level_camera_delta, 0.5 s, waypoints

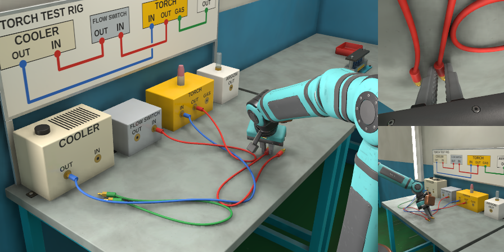R 266 733 1284, 19 86 47, -93 0 37, 13. Camera 750, 1 45 89, 100 -2 0

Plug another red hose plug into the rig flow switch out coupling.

R450437484500481500487
